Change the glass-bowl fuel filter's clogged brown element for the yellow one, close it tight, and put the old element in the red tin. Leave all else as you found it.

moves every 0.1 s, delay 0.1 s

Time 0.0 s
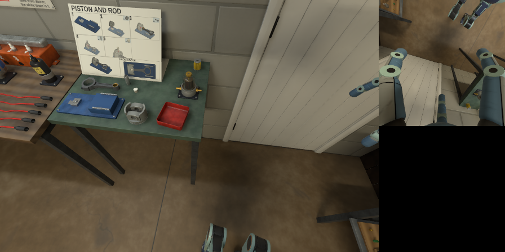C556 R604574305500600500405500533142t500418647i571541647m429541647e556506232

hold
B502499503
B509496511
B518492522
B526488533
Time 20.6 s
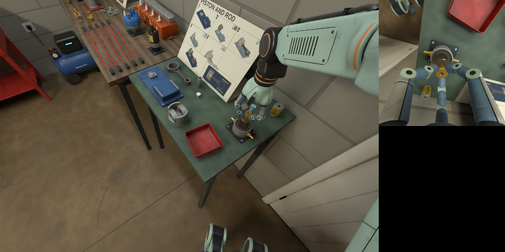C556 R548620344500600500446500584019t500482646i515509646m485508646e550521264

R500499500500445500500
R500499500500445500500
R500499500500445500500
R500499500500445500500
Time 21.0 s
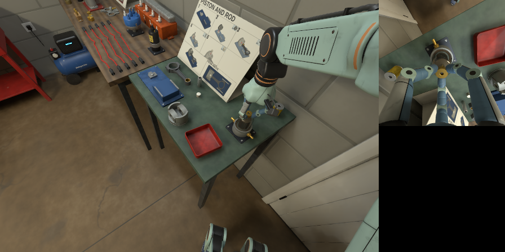C556 R548619344500600500401500517019t500482646i515509646m485508646e550521264

R500499500500445500500
R500499500500445500500
R500499500500445500500
R500499500501444500500
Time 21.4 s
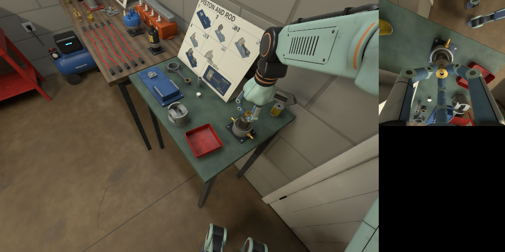C556 R552617342500600500421499439019t500483646i515509646m485508646e553519263

R500499500501457500500
R500499500500479500500
R500499500500495500500t500517491i480486486m523489486
Rt500513494i484489490m518491490
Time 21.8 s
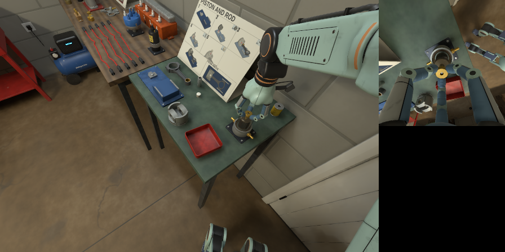C556 R548619344500600500459500409019t500483646i515509646m485509646e550521264

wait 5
Rt500507497i491494496m509495496
Rt500501500i499500500m501500500
Rt500498500i502501500m498501500
R500499500t500496500i503502500m497502500
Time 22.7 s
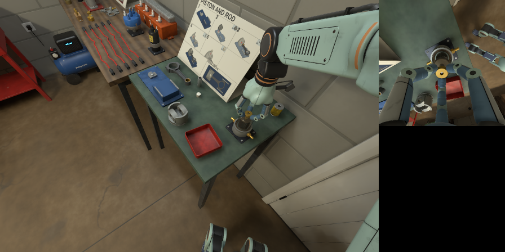C556 R548619344500600500459500409023t500481646i517510647m483510647e550521264

hold
hold
Rt500499500i502501500m498501500
Rt500499500
R500500500500512500500t500499500
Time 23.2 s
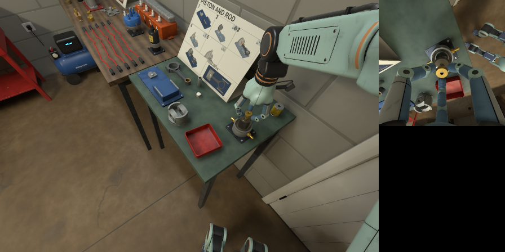C556 R548619344500600500459500409029t500477646i520511646m480512647e550521264

R500500500500534500500
R500500500500550500500t500499500m499500500
R500500500500554500500
R500500500500555500500
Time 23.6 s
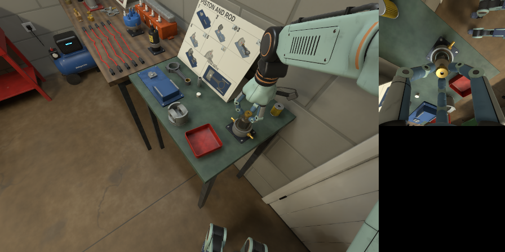C556 R548619344500600500412500452031t500476646i520511646m480512647e550521264

R500500500500555500500
R500500500500555500500
R500500500500555500500
R500500500500555501500
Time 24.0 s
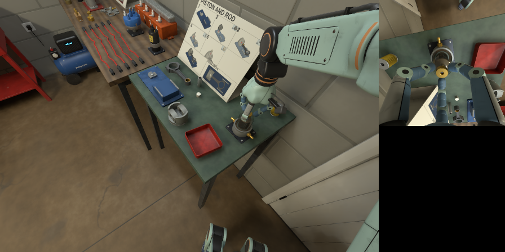C556 R548619344500600500405500532031t500476646i520511646m479512647e549521264

R500500500500555501500
R500500500500555500500
R500500500500554500500
R500500500500555500500
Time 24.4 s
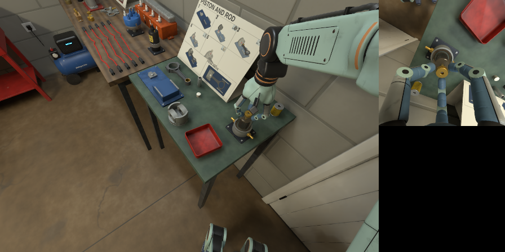C556 R548619344500600500460500592031t500476646i520511646m479512647e549521264

R500500500500555501500
R500500500500555501500
R500500500500554500500
R500500500500555500500
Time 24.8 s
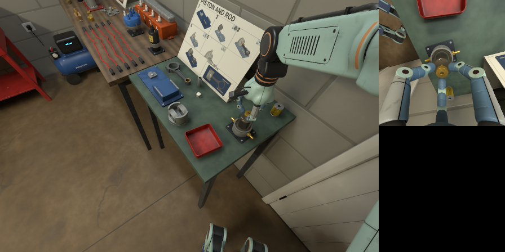C556 R548619344500600500540500592031t500476646i520511646m479512647e550521264

R500500500500556500500
R500500500500554500500
R500500500500555500500
R500500500500555500500
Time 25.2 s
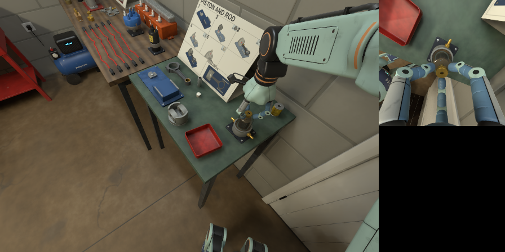C556 R548619344500600500595500531031t500476646i520511646m479512647e550521264

R500500500500555500500
R500500500501554500500
R500500500501554500500
R500500500500556500500
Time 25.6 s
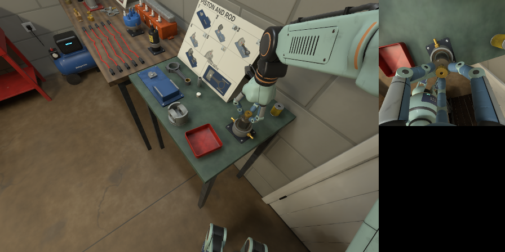C556 R552617342500600500587500451031t500476646i520511646m479512647e553519262

R500500500500554500500
R500500500500542500500
R500500500500521500500
hold
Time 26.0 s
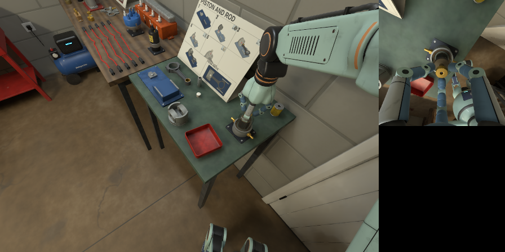C556 R552617342500600500545500411031t500476646i520511646m479512647e553519262

hold
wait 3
R500501500
hold
hold
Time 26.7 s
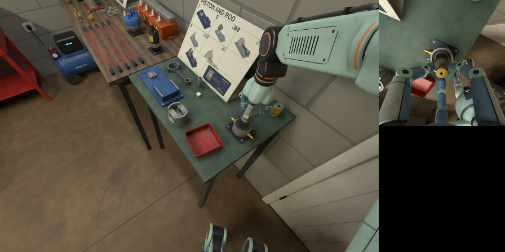C556 R548619344500600500545500411031t500476646i520511646m479512647e550521264

hold
Rt500504500i496498500m504498500
hold
Rt500504500i496498500m504498500
Rt500504500i496498500m505497500
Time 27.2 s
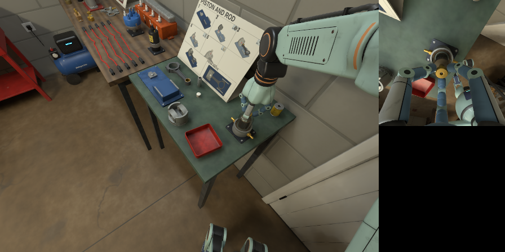C556 R548619344500600500545500411024t500480646i517510647m483510647e550521264

Rt500499500i499499500m501499500
Rt500507497i489494495m511494495
Rt500515492i480488487m520488487
Rt500521489i474485482m526485482
R500499500500488500500
R500499500500466500500t500519490
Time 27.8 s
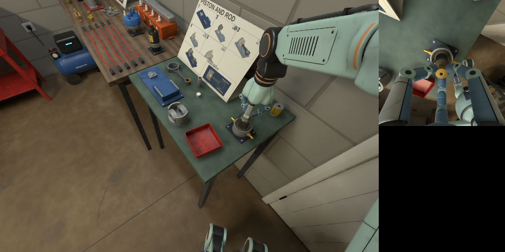C556 R548619344500600500551500414019t500482645i515509646m484508646e550521264

R500499500500450500500i476486484
R499499500500445500500i477485484
R499499500500444500500m526488483
R500499500500445500500
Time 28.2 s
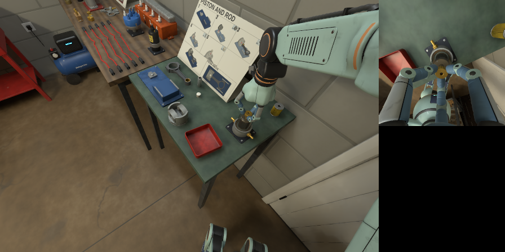C556 R552617342500600500597500476019t500482645i514509646m484508646e553519262

R500499500500446500500
R500499500500445500500
R500499500500444500500
R500499500500445500500
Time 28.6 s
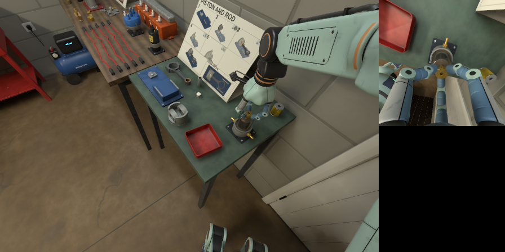C556 R552617342500600500583500556019t500482645i514509646m484508646e553519262

R500499500500446500500
R500499500500445500500i478484484m526488483
R500499500500444500500
R500499500500446500500
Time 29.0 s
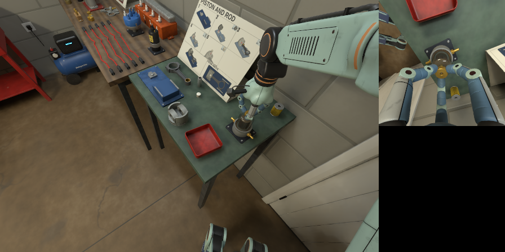C556 R552617342500600500515500599019t500482645i514509646m484508646e553519262

R500499500500446499500
R500499500500444499500
R500499500500444500500
R500499500500446500500
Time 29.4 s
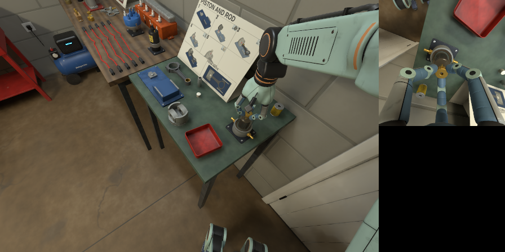C556 R552617342500600500438500578019t500482645i515509646m484508646e553519262

R500499500500445500500
R500499500500445500500
R500499500500445500500
R500499500500445499500i478484484m526489484
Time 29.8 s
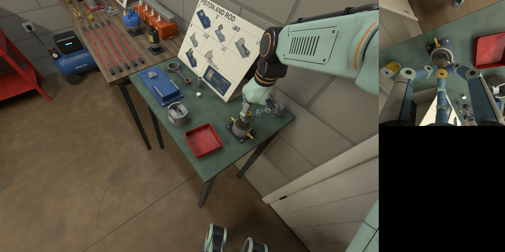C556 R548619344500600500400500507019t500482645i515509646m484508646e550521264

R500499500500445499500
R500499501500445500500
R500499501500444500500
R500499500500445500500
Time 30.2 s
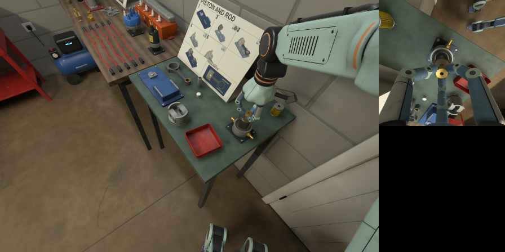C556 R548619344500600500428500430019t500482645i516508646m485509646e550521264

R500499500500458500500
R500499500500480500500
hold
Ri476485483m524487484
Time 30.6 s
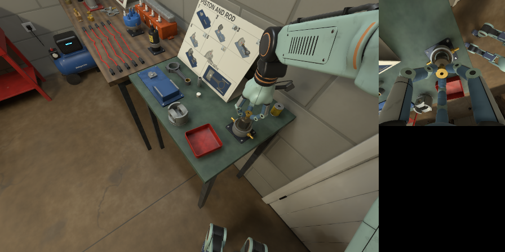C556 R548619344500600500459500409019t500482645i516508646m485509646e550521264

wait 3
R500498501
hold
hold
Rt500510496i487492493m513493493
Rt500501500i499500500m501500500
Rt500498500i502501500m498501500
Rt500497500i503501500m497502500
hold
